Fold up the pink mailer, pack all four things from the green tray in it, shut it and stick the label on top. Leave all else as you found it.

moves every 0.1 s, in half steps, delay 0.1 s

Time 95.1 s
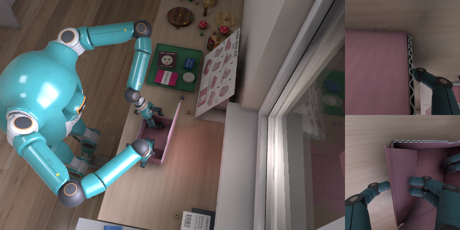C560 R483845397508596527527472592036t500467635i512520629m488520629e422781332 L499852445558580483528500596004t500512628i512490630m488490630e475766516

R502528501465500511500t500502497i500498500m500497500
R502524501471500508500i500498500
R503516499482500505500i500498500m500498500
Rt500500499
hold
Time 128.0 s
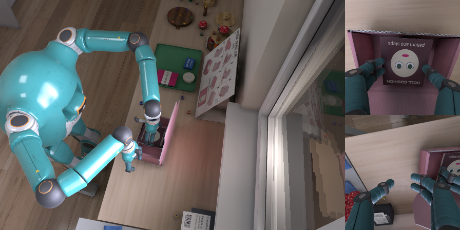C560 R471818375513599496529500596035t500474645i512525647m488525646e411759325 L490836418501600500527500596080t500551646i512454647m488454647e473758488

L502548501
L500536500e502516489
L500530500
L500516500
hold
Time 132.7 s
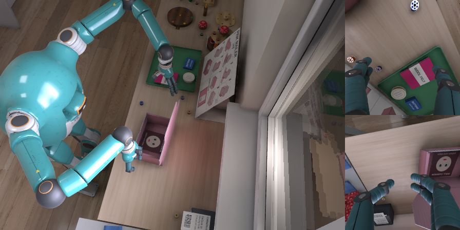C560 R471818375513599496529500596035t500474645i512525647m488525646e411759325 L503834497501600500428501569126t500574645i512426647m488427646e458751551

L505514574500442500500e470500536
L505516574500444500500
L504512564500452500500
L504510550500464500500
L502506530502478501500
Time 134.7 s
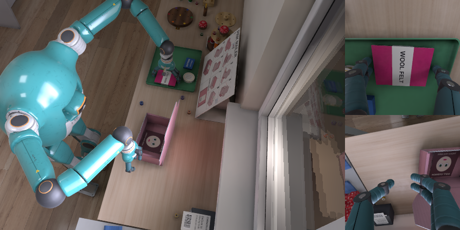C560 R471818375513599496529500596035t500474645i512525647m488525646e411759325 L505851516501600500403501524126t500574645i512426647m488427646e454757558

L499508502i500501500
L499508502
Li500501500
Lt500499500
Li500501500
Lt500496500i500506500m500504500
L499504502t500495500m500505500
L499500502t500494500i500507500
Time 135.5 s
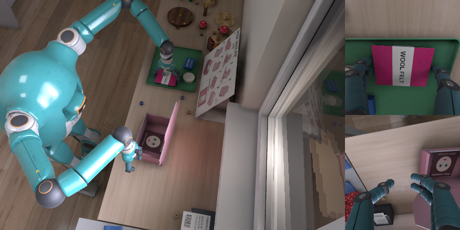C560 R471818375513599496529500596035t500474645i512525647m488525646e411759325 L505851516501600500403501524126t500575645i512428646m488427646e454757558

Lt500494501i500507501m500506501
L497500501t500495501i500507501m500506501
Lt500496501i500507501
L499500502t500496500i500507500m500505500
Lt500496500i500506501m500505500
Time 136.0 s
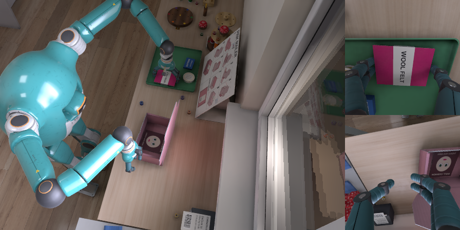C560 R471818375513599496529500596035t500474645i512525647m488525646e411759325 L505851516501600500403501524116t500568646i512436646m488433647e454757558

Lt500499500i500502501m500505500
L500500500t500502500m500506500
L500496500m500506500
L500480500t500497501m500501501
L500462500t500490502i500505501m500502501
L500450500t500485503i500508501m500506502
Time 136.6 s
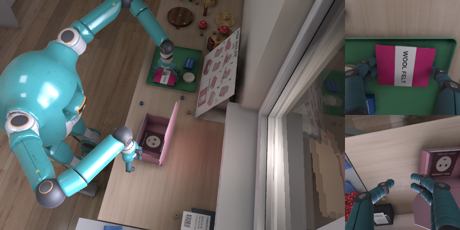C560 R471818375513599496529500596035t500474645i512525647m488525646e411759325 L505849517501600500403501524113t500569645i512439647m488439646e453756558

L501452498t500486502i500510501m500509501
L501472498i500511501m500510501
L500492500m500510501
hold
hold
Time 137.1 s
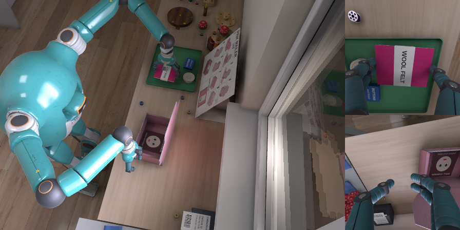C560 R471818375513599496529500596035t500474645i512525647m488525646e411759325 L504840516501600500403501524109t500565646i512439647m488439647e451753560

L502486485500510500500
L507472467500520500500
L507460448500534500500e516482475
L506456438500548500500e521478466
L502466437500554500500
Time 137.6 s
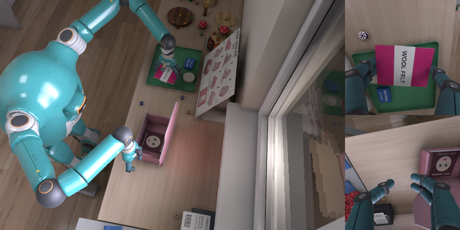C560 R471818375513599496529500596035t500474645i512525647m488525646e411759325 L506834508501600500410501543109t500565646i512439647m488439647e453752557

L498478442500556500500
L495490447502558501500
L493492451500558500500
L493494451499560502500
L492496452499560502500
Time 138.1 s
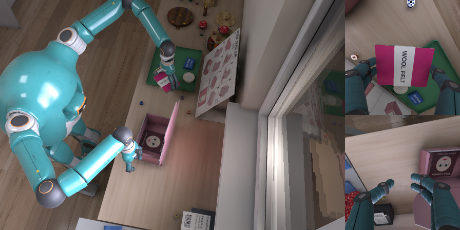C560 R471818375513599496529500596035t500474645i512525647m488525646e411759325 L505829493501600500444500583109t500565646i512439647m488439647e458750549

L493496451500560500500e518498471
L493496451500560500500e516494470
L493494451500558500500e517496468
L492496445499556502500e517498466
L486494428497552501500
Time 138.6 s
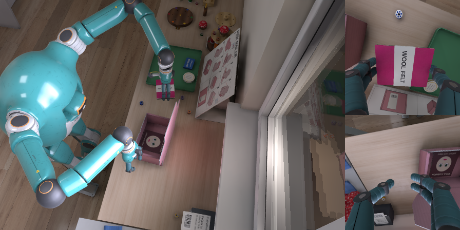C560 R471818375513599496529500596035t500474645i512525647m488525646e411759325 L502828478500600500503500600109t500565646i512439647m488439647e464749539

L482494408498546499500
L477502391500530500500
L475500378500512500500e529498402
L471500373e523496392
L468500374500500500500e516502392
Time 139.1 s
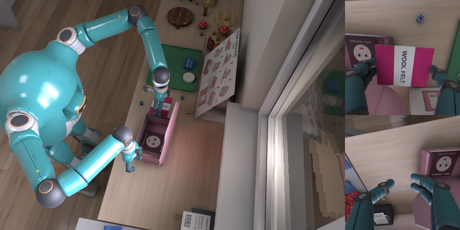C560 R472818375513599496529500596035t500474645i512525647m488525646e411759325 L497827452501600500526500597109t500565646i512439647m488439647e471750522

L468502374e510510386
L472502379e502512392
L480522405e499520412
L487542435
L495562466
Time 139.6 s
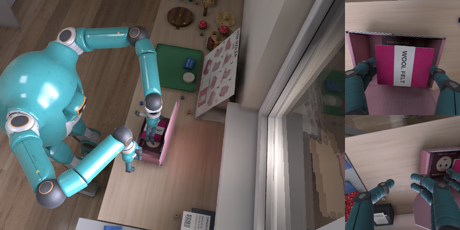C560 R471818375513599496529500596035t500474645i512525647m488525646e411759325 L490830422500600501526499597109t500565646i512439647m488439647e473752493

L500572488
L502564497
L501550498
L500538500e500516496
L500530500e499510494
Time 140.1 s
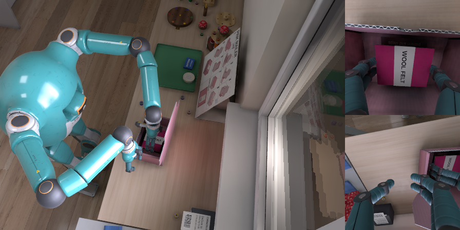C560 R471818375513599496529500596035t500474645i512525647m488525646e411759325 L490846419501600500526499597109t500565646i512439647m488439647e474763487

L500516500
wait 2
L500502500
Lt500491501i500508501m500507501
Lt500497501i500503501m500502501
Lt500501500i500499500m500499500
L500500500t500502500i500498500m500498500
Lt500503500i500497500m500497500
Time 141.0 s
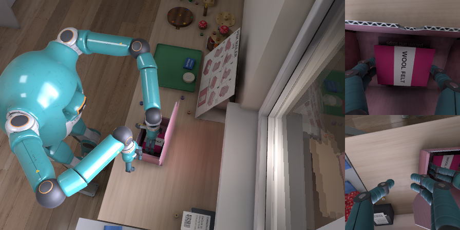C560 R471818375513599496529500596035t500474645i512525647m488525646e411759325 L491849419501600500526500597113t500568645i512438646m488437647e474764486

Lt500504500i500496500m500496500
Li500495500m500495500
Lt500500501
Lt500498500
Lt500498500
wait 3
L500498500
hold
L500496500
L500492500
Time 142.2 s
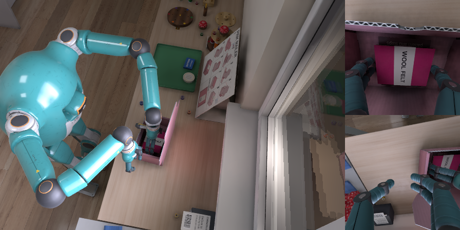C560 R471818375513599496529500596035t500474645i512525647m488525646e411759325 L491849419501600500526500597121t500569645i512432646m488431646e474764486

L499478502
L499460502
L500436504
L500424512
L505432534e497456538
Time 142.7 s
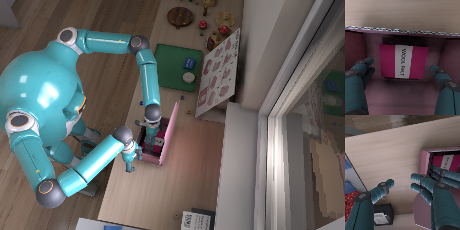C560 R471818375513599496529500596035t500474645i512525647m488525646e411759325 L490840419501600500526500597121t500569645i512432646m488431646e473759488

L510454559e498460556
L520476588500502500500
L527490611
L528500621
L528500621e485492602
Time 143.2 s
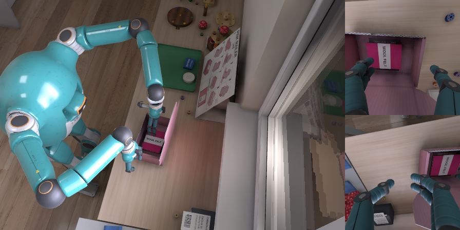C560 R471818375513599496529500596035t500474645i512525647m488525646e411759325 L495829441501600499527500596121t500569645i512432646m488431646e473751513

L529498622502502501500e479492598
L530498618e475498593
L536506619e473508587
L542508617e472508575
L548510615e472512567
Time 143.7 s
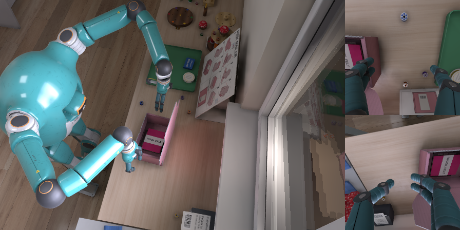C560 R471818375513599496529500596035t500474645i512525647m488525646e411759325 L502829470501600500528500596121t500569645i512432646m488431646e467751534

L552512613e475512555
L553518611e480516544
L555512608e482516536
L554514610501502498500e487516528
L555514612e492516521
